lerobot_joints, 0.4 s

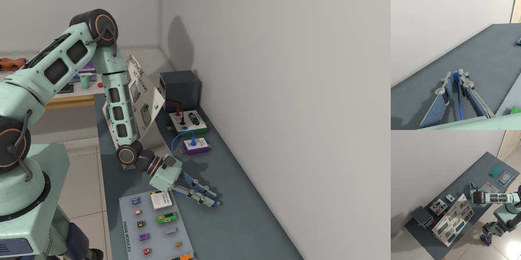R joints -64 67 -22 128 -115 51 22, 501 90 38, 84 -37 -39, -41 -91 0, 15. Torso joints 437. Base. Camera 331 -427 702, 16 78 -60, 99 -14 8
{"j1.pos": -64.1, "j2.pos": 66.8, "j3.pos": -22.5, "j4.pos": 128.0, "j5.pos": -115.1, "j6.pos": 51.2, "j7.pos": 22.0, "grip.pos": 11, "t1.pos": 437.3, "forward.pos": 0.0, "left.pos": 0.0, "turn_left.pos": 0.0}

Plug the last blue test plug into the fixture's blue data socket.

{"j1.pos": -67.0, "j2.pos": 46.6, "j3.pos": -28.0, "j4.pos": 131.0, "j5.pos": -110.2, "j6.pos": 37.8, "j7.pos": 1.9, "grip.pos": 0, "t1.pos": 438.8, "forward.pos": 0.0, "left.pos": 0.0, "turn_left.pos": 0.0}
